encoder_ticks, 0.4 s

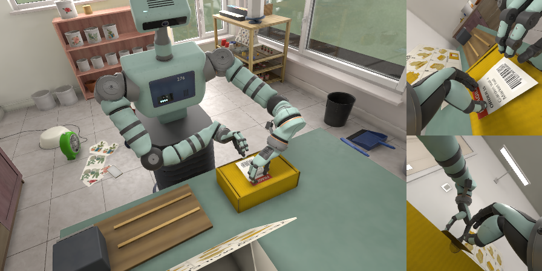R joints 53 -2 -77 92 71 115 -138, 451 132 894, 94 0 -34, 34 1 94, 22, tips 12 22 104, 18 57 105, 3 57 106. L joints 58 39 -23 90 111 -103 -6, 553 128 867, 1 -1 -100, -16 99 -1, 34, tips 12 -16 104, 18 -63 105, 3 -62 105. Torso joints 174. Base. Camera 1004 -216 1467, -75 27 -60, 41 91 -9
2648,2030,1171,3097,2859,3362,477,22,12,22,104,18,57,105,3,57,106,2709,2489,1782,3070,3313,874,1977,34,12,-16,104,18,-63,105,3,-62,105,174,0,0,2048

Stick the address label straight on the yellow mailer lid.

2655,2031,1163,3099,2856,3379,468,22,12,22,104,18,56,105,3,57,106,2701,2485,1781,3063,3306,877,1968,31,14,-19,104,18,-62,105,3,-64,107,173,0,0,2048
